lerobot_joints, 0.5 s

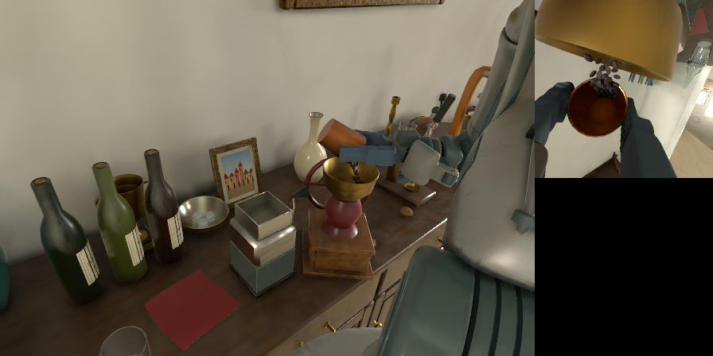R joints 23 46 109 67 95 -157, 507 45 315, 0 100 -8, -100 0 0, 72. Torso joints 361. Camera -95 128 616, 84 11 -53, 14 -99 2
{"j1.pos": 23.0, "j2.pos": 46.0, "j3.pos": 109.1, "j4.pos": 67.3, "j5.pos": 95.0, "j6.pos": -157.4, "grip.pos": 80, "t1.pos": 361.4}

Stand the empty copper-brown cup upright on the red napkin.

{"j1.pos": 23.8, "j2.pos": 50.0, "j3.pos": 107.5, "j4.pos": 69.1, "j5.pos": 101.8, "j6.pos": -159.5, "grip.pos": 70, "t1.pos": 361.4}
